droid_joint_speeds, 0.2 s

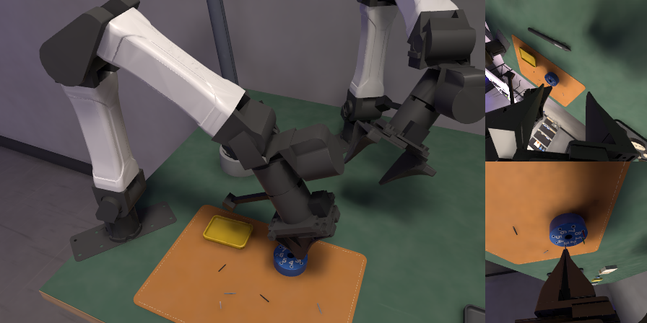R joints 44 1 123 26 93 6, 311 -65 45, 39 30 -87, -60 80 1, 1. L joints 24 -7 115 56 57 -12, 263 116 119, -1 -59 -81, 65 61 -45, 75. Camera 620 -337 567, -69 38 -62, 50 87 -2

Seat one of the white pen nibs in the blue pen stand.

[0.00, 0.02, -0.03, 0.00, 0.00, 0.00, 1.00, 0.00, 0.00, 0.00, 0.00, 0.00, 0.00, 0.00]
